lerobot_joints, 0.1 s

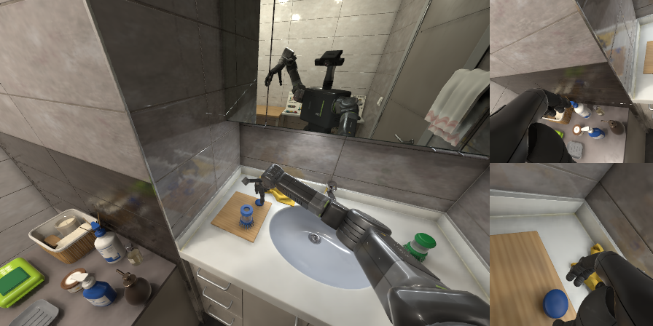R joints 56 37 -52 75 37 -66 40, 623 -289 59, -1 0 -100, 99 -17 -1, 56, tips 15 11 124, 23 82 126, 6 82 126, -10 40 66, -21 39 59. L joints 18 131 32 123 126 -75 47, 276 245 479, 0 0 -100, -100 0 0, 96, tips 15 12 123, 21 -106 124, 4 -106 125, -13 -107 122, -28 -104 102. Torso joints 349. Base. Head -18 31. Camera 81 -28 614, 81 -27 -52, -32 -95 0
{"right_j1.pos": 55.5, "right_j2.pos": 37.0, "right_j3.pos": -52.4, "right_j4.pos": 74.7, "right_j5.pos": 36.9, "right_j6.pos": -66.5, "right_j7.pos": 40.2, "right_grip.pos": 59, "right_thumb_x.pos": 15.1, "right_thumb_y.pos": 10.9, "right_thumb_z.pos": 124.4, "right_index_x.pos": 23.4, "right_index_y.pos": 82.4, "right_index_z.pos": 125.7, "right_middle_x.pos": 6.2, "right_middle_y.pos": 82.3, "right_middle_z.pos": 125.6, "right_ring_x.pos": -9.8, "right_ring_y.pos": 40.2, "right_ring_z.pos": 65.7, "right_little_x.pos": -21.1, "right_little_y.pos": 39.4, "right_little_z.pos": 59.3, "left_j1.pos": 18.4, "left_j2.pos": 130.7, "left_j3.pos": 32.0, "left_j4.pos": 123.0, "left_j5.pos": 126.3, "left_j6.pos": -75.5, "left_j7.pos": 46.7, "left_grip.pos": 100, "left_thumb_x.pos": 15.0, "left_thumb_y.pos": 12.0, "left_thumb_z.pos": 123.1, "left_index_x.pos": 21.1, "left_index_y.pos": -105.7, "left_index_z.pos": 124.2, "left_middle_x.pos": 4.0, "left_middle_y.pos": -106.2, "left_middle_z.pos": 125.3, "left_ring_x.pos": -12.6, "left_ring_y.pos": -106.9, "left_ring_z.pos": 121.5, "left_little_x.pos": -28.2, "left_little_y.pos": -104.4, "left_little_z.pos": 102.2, "t1.pos": 349.2, "forward.pos": 0.0, "left.pos": 0.0, "turn_left.pos": 0.0, "pan.pos": -18.4, "tilt.pos": 30.8}

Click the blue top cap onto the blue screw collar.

{"right_j1.pos": 55.0, "right_j2.pos": 36.8, "right_j3.pos": -52.5, "right_j4.pos": 74.2, "right_j5.pos": 36.5, "right_j6.pos": -65.6, "right_j7.pos": 40.3, "right_grip.pos": 59, "right_thumb_x.pos": 15.2, "right_thumb_y.pos": 10.9, "right_thumb_z.pos": 124.3, "right_index_x.pos": 23.4, "right_index_y.pos": 82.4, "right_index_z.pos": 125.7, "right_middle_x.pos": 6.1, "right_middle_y.pos": 82.2, "right_middle_z.pos": 125.7, "right_ring_x.pos": -9.8, "right_ring_y.pos": 40.1, "right_ring_z.pos": 65.0, "right_little_x.pos": -20.8, "right_little_y.pos": 39.4, "right_little_z.pos": 59.3, "left_j1.pos": 18.4, "left_j2.pos": 130.8, "left_j3.pos": 32.0, "left_j4.pos": 123.0, "left_j5.pos": 126.3, "left_j6.pos": -75.5, "left_j7.pos": 46.7, "left_grip.pos": 100, "left_thumb_x.pos": 15.0, "left_thumb_y.pos": 12.0, "left_thumb_z.pos": 123.1, "left_index_x.pos": 21.1, "left_index_y.pos": -105.7, "left_index_z.pos": 124.2, "left_middle_x.pos": 4.0, "left_middle_y.pos": -106.2, "left_middle_z.pos": 125.3, "left_ring_x.pos": -12.6, "left_ring_y.pos": -106.9, "left_ring_z.pos": 121.5, "left_little_x.pos": -28.2, "left_little_y.pos": -104.4, "left_little_z.pos": 102.2, "t1.pos": 349.2, "forward.pos": 0.0, "left.pos": 0.0, "turn_left.pos": 0.0, "pan.pos": -18.2, "tilt.pos": 30.8}
